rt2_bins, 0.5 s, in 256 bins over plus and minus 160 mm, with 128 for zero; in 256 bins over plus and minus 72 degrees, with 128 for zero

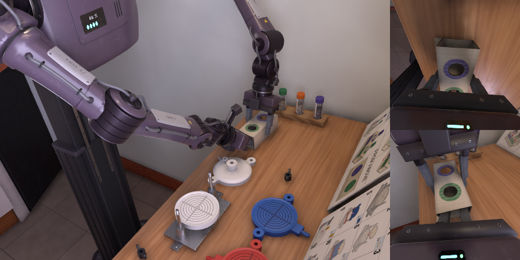R 347 292 18, 24 76 -60, 95 -30 0, 20. L 352 345 33, -2 -25 -97, 99 -16 2, 65. Base. Camera 744 -539 737, -48 65 -58, 84 53 -11

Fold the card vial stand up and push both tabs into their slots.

0 128 128 128 128 127 128 209 133 127 120 128 128 128 110 128 128 128
